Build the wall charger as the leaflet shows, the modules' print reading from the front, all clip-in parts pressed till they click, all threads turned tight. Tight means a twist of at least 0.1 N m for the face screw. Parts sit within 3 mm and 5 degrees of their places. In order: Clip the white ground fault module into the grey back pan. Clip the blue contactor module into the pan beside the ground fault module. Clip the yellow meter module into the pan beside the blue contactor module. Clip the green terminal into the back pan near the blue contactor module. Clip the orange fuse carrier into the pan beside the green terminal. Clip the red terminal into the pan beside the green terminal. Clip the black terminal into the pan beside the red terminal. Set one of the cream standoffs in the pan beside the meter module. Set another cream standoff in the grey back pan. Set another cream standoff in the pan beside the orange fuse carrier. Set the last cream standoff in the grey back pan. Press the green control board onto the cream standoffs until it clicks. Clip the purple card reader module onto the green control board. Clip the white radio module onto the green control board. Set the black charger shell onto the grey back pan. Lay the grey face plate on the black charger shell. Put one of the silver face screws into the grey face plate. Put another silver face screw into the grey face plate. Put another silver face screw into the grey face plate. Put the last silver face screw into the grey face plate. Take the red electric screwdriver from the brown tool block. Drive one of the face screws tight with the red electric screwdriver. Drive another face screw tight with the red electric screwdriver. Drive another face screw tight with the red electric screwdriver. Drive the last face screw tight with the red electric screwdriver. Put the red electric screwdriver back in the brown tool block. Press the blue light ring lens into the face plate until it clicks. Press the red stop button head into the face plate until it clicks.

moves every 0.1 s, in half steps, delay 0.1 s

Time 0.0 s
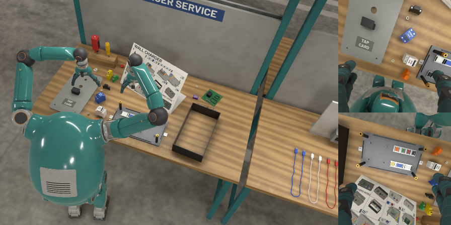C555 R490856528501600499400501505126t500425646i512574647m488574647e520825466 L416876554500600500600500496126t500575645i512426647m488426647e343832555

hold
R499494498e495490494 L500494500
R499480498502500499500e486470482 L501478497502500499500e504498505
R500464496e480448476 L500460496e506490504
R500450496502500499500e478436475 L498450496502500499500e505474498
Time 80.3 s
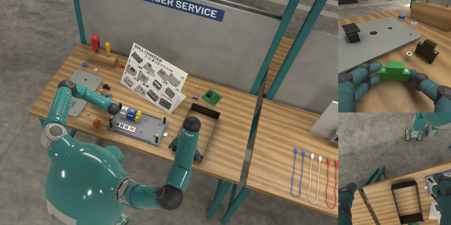C555 R552834422500600499416501554126t500425646i512574647m488574647e531786351 L429931571454550573585501553043t500530645i512471647m488471646e397857528

L500500500
hold
hold
hold
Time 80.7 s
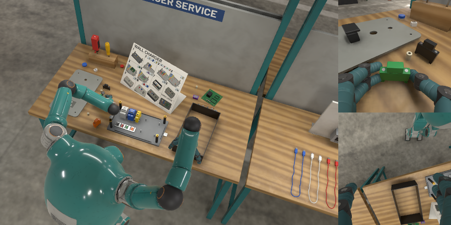C555 R552834422500600499416501554126t500425646i512574647m488574647e531786351 L429931571453550573585501553043t500530645i512471647m488471646e397857527

hold
L500500500
Lt500487497i500510498m500510498
Lt500495499i500504499m500504499
Lt500501500i500499500m500499500
Lt500502500i500498500m500498500
Lt500503500i500497500m500497500
Lt500504500i500496500m500496500
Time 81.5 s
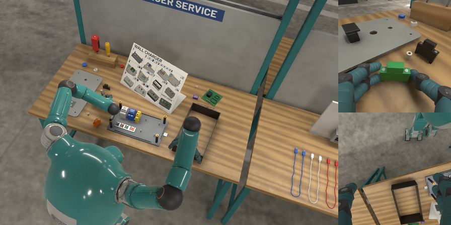C555 R552834422500600499416501554126t500425646i512574647m488574647e531786351 L429931571454550573585501553046t500532645i512469647m488469646e397857528

Lt500507500i500493500m500493500
Lt500505500
hold
hold
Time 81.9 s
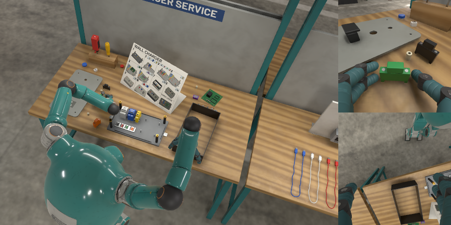C555 R552834422500600499416501554126t500425646i512574647m488574647e531786351 L429931571454550573585501553058t500538645i512464647m488464646e397857528

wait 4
L501498498
L506490492
L511476481
L514462478
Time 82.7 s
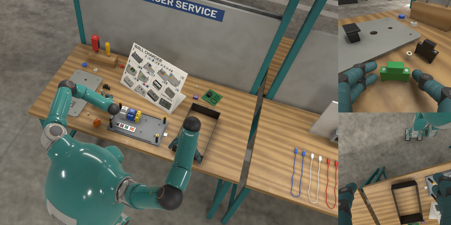C555 R552834422500600499416501554126t500425646i512574647m488574647e531786351 L430930571454550573585501553060t500539645i512462647m488462646e397857528

L514456478e513460502
L509460484e514458500
L507470490
L501484496
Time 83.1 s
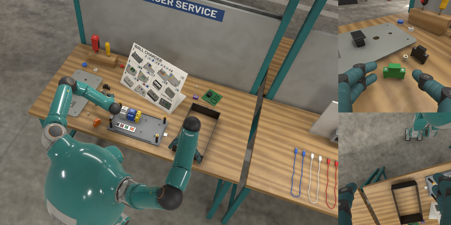C555 R552834422500600499416501554126t500425646i512574647m488574647e531786351 L433922566454550573585501553060t500539645i512462647m488462646e399850528

hold
L500500500
hold
hold
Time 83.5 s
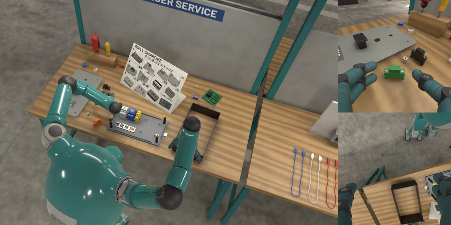C555 R552834422500600499416501554126t500425646i512574647m488574647e531786351 L433920566454550573585501553060t500539645i512462647m488462646e399848528

L499498502495498497500
L497494505487496493500
L497490508481496489500
L497488508476496483500
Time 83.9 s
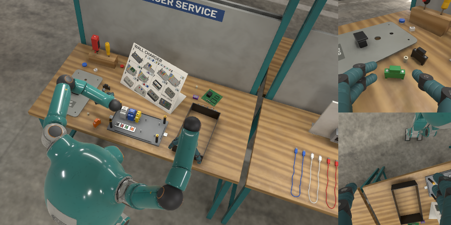C555 R552834422500600499416501554126t500425646i512574647m488574647e531786351 L432919566454556569584501555060t500539645i512462647m488462646e397847528

L496486509471494479500
L496486509469492478500
L496488509469494478500
L496490509469494478500
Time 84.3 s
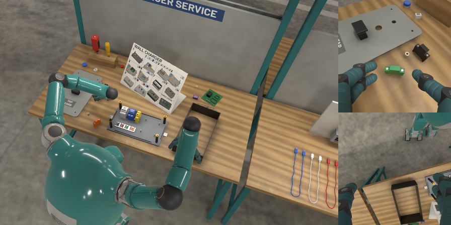C555 R552834422500600499416501554126t500425646i512574647m488574647e531786351 L432917568462576552581500559060t500539645i512462647m488462646e388842527

L496490509469492478500
L496490509467494477500
L496492509470494476500
L493492510471492475500
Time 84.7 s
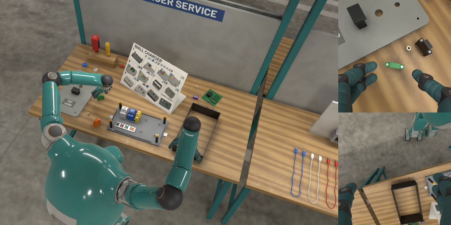C555 R552834422500600499416501554126t500425646i512574647m488574647e531786351 L431915569475592530578501562060t500539645i512462647m488462646e380840525

L493492510471492475500
L493490513472494477500
L495496511474494479500
L493502510480494480500
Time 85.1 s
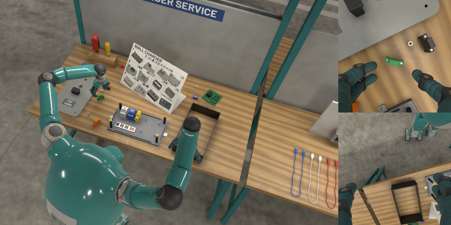C555 R552834422500600499416501554126t500425646i512574647m488574647e531786351 L430913571492599509575500566060t500539645i512462647m488462646e375840524

L495510507488496486500
L499516502495500494500
L500512500498500499500
L500506500
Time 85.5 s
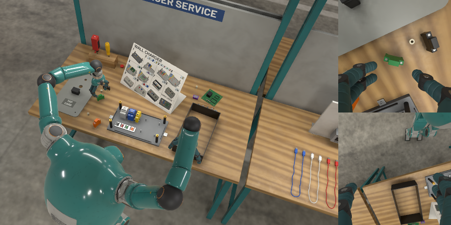C555 R552834422500600499416501554126t500425646i512574647m488574647e531786351 L430916572500600500573500568060t500539645i512462647m488462646e374843524

hold
hold
L500516497500502500500
L500534497
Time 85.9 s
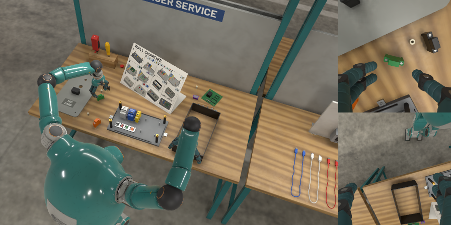C555 R552834422500600499416501554126t500425646i512574647m488574647e531786351 L430916572500600500573500568060t500539645i512462647m488462646e374843524

L500548497
L498554499500502500500e508516503
L500544497
L501528498
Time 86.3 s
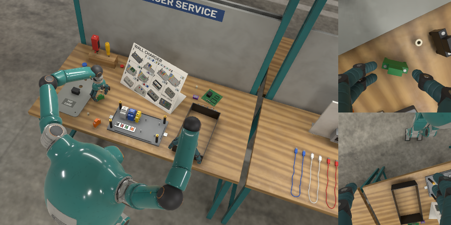C555 R552834422500600499416501554126t500425646i512574647m488574647e531786351 L429927571500600500574500567060t500539645i512462647m488462646e375847525

L498514499
hold
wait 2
Lt500492500i500509500m500508500
Lt500488500i500512500m500512500
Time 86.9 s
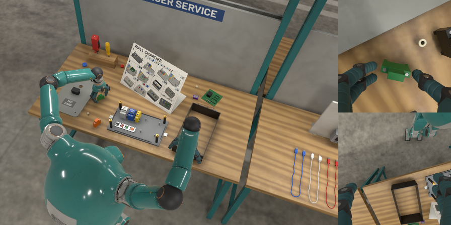C555 R552834422500600499416501554126t500425646i512574647m488574647e531786351 L429929571500600500574500567060t500539645i512462647m488462646e375848525

Lt500488500i500512500m500512500
Lt500488500i500513500m500512500
Lt500499500i500502499m500504500
Lt500483494i500515495m500510496
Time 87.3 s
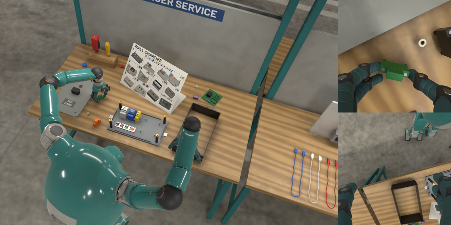C555 R552834422500600499416501554126t500425646i512574647m488574647e531786351 L429929571500600500574500567041t500530646i512470648m488474647e375848525

L500502500t500466484i500529489m500521491
Lt500456474i500539483m500530486
Lt500461478i500542483m500522490
Lt500465480i500550479m500513495
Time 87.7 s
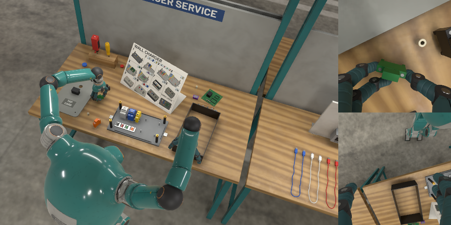C555 R552834422500600499416501554126t500425646i512574647m488574647e531786351 L429929571500600500574500567025t500522643i512465647m488494639e375848525

L500492500t500470484i500554478m500503501
L500476500500498500500m500500502
L500448503500494500500
L500422500500490500500
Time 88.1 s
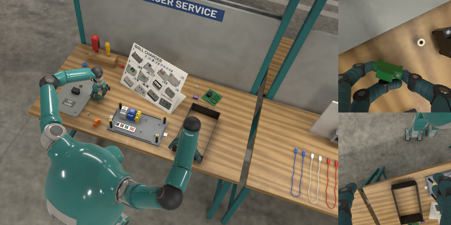C555 R552834422500600499416501554126t500425646i512574647m488574647e531786351 L430927571500600500574500567017t500517641i512461648m488505636e375847525

L509408491500488500500
L521406478499484502500
L536422460497480500500
L552448444498478499500
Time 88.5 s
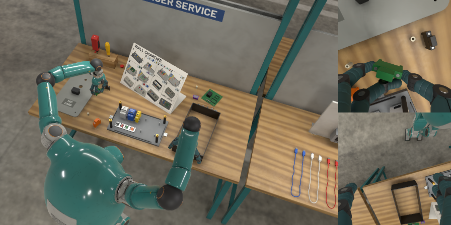C555 R552834422500600499416501554126t500425646i512574647m488574647e531786351 L432908569500600500567500574017t500517641i512461648m488505636e374839524

L563470432500476500500
L568488426499476502500
L571498425499476502500e539490508
L571500425498474499500t500471485i500554476m500500499e543490509
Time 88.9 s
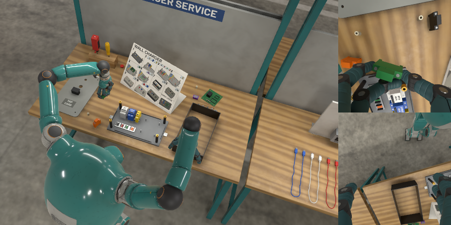C555 R552834422500600499416501554126t500425646i512574647m488574647e531786351 L445900555500600500553500585017t500517641i512461648m488505636e378835524

L572500424498474499500
L570500422500474500500
L569502424500476500500
L568510426498476499500
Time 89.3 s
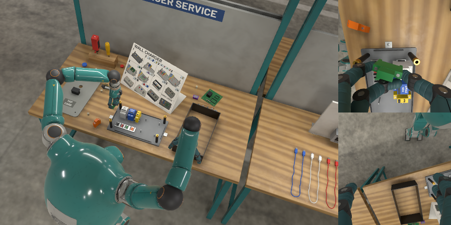C555 R552834422500600499416501554126t500425646i512574647m488574647e531786351 L461900538500600500536500593017t500517642i512461648m488505635e388834526

L563526432498478499500
L555552444498480499500
L539570459497484500500
L521572478500486500500
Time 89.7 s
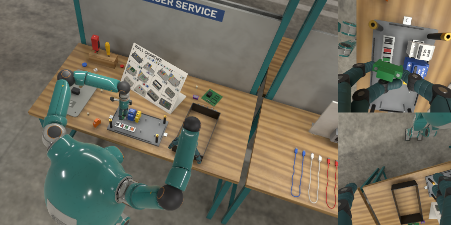C555 R552834422500600499416501554126t500425646i512574647m488574647e531786351 L475907523500600500520500598017t500517642i512461648m488505635e402837527

L507562490500490500500e514526500
L501544496t500472485m500500501
L500524500
hold
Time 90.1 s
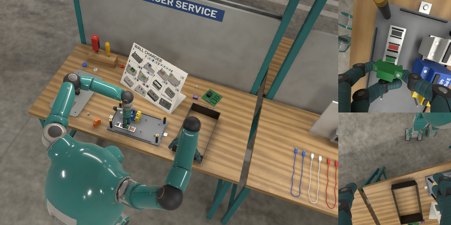C555 R552834422500600499416501554126t500425646i512574647m488574647e531786351 L478920520499600499513501599017t500517642i512461648m488505635e407843527

hold
L500500500
hold
L500502500
L500504500499498502500
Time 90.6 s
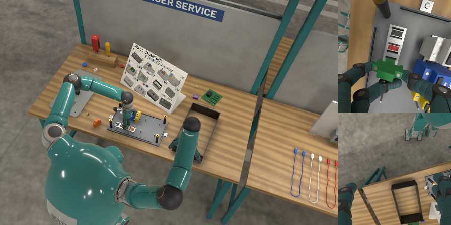C555 R552834422500600499416501554126t500425646i512574647m488574647e531786351 L478921520500600499513501599018t500517642i512461648m488505636e407844527

L500508500499498504500t500472486
L497510500498498506500
L499510502
L500508500499498504500t500470485i500555475m500502499
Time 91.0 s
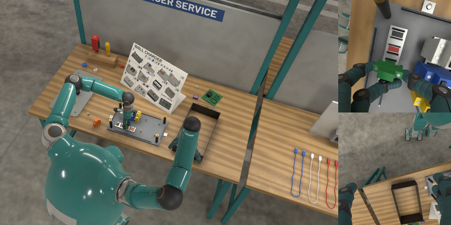C555 R552834422500600499416501554126t500425646i512574647m488574647e531786351 L477923520497600498511502599018t500518643i512461648m488505636e408845527

L500508500499498504500
L500508500
L500510500
L500512500
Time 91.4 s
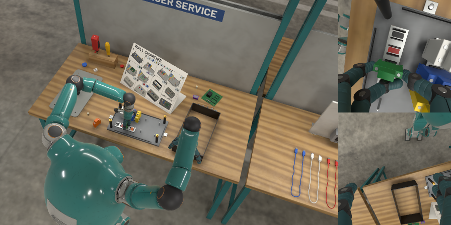C555 R552834422500600499416501554126t500425646i512574647m488574647e531786351 L477925520494600498510503599017t500518643i512461648m488506635e409846527

L500512500
L500510500
L500510500
hold
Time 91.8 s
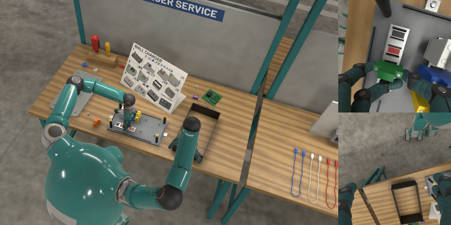C555 R552834422500600499416501554126t500425646i512574647m488574647e531786351 L478927520495600498510503599017t500518643i512461648m488506635e410847527

L500500500
hold
hold
hold
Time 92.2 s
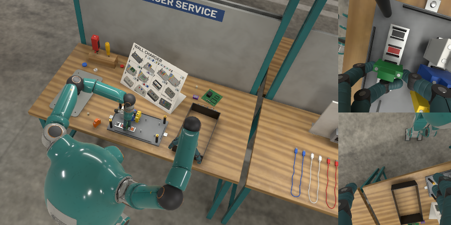C555 R552834422500600499416501554126t500425646i512574647m488574647e531786351 L478926520494600498510503599017t500518643i512461648m488506635e410847527

hold
hold
L499502502
L499506502
L500510500
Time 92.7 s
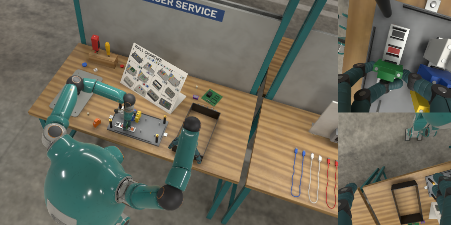C555 R552834422500600499416501554126t500425646i512574647m488574647e531786351 L478926520494600498510503599017t500518643i512461648m488506635e410847527

L500514500t500471485i500555474
L499518502
L497522500
L497526500t500464477i500551481
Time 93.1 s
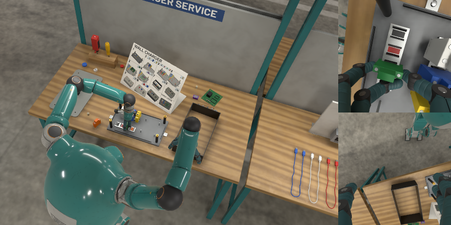C555 R552834421500600499416501554126t500425646i512574647m488574647e531786351 L478927520495600498510503599017t500518643i512462647m488506635e410847527

L499528502
L499532502
R502500504 L500502503500500500500
L500500500497500500500
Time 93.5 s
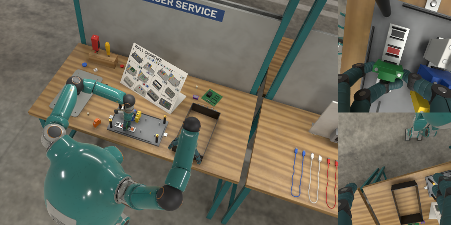C555 R552834421500600499416501554126t500425646i512574647m488574647e531786351 L478927520495600500510501599017t500518643i512461647m488506635e410847527

hold
hold
hold
hold
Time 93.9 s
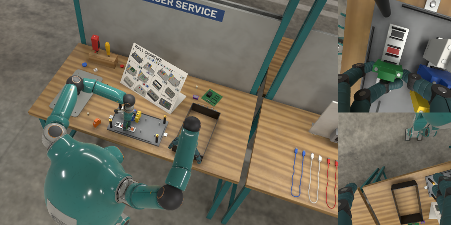C555 R552834422500600499416501554126t500425646i512574647m488574647e531786351 L478927521495600499510502599017t500517643i512461647m488506635e410847527

R502502501 L499504492497500500500t500472485i500541489
L498504486t500490496i500515499
L498502479t500501500i500499500m500499500
L496500475t500501499i500497500m500498500
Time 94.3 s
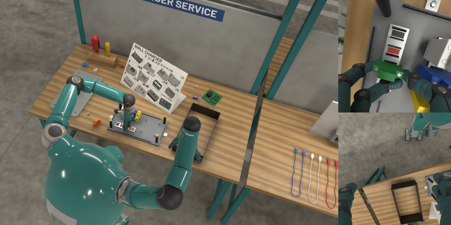C555 R552834422500600499416501554126t500425646i512574647m488574647e531786351 L478927520495600499510502599018t500519643i512461647m488506635e409847527

L498488479t500500499i500494500m500496501
L498468486t500497499i500493500m500495501
L499438492t500507499i500488499m500472508
L493416495t500510500i500491500m500465510
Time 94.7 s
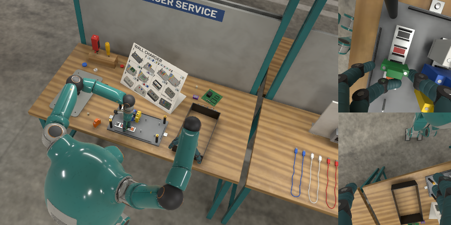C555 R552834422500600499416501554126t500425646i512574647m488574647e531786351 L477924518495600498510503599033t500530645i512458647m488503636e409846527

L466426503500510500500i500496500m500466509
L437448506500520500500t500507501i500502500m500478504
L417476507500528497500i500505499
L407494507500534497500i500506499m500494500
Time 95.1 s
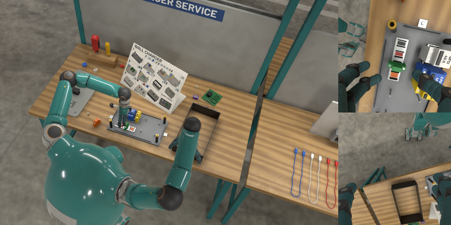C555 R552834422500600499416501554126t500425646i512574647m488574647e531786351 L470909517495600498518503598063t500539645i512451647m488468646e400837527

L400506509500538497500i500507500
L401508511500538497500i500507500e395490479
L405508513498536496500e398490471
L406510514500532497500m500499501e404490466
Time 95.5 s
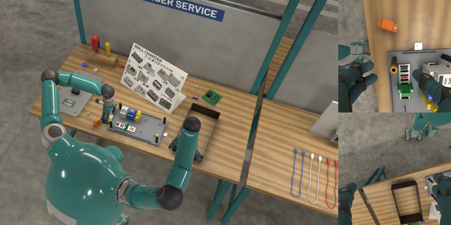C555 R552834422500600499416501554126t500425646i512574647m488574647e531786351 L449909519498600499544502590063t500540645i512458647m488462646e377835524

L419516513498526499500e420494467
L437518512498518499500i500501500e444498472
L466522510500510500500
L490524507500504500500
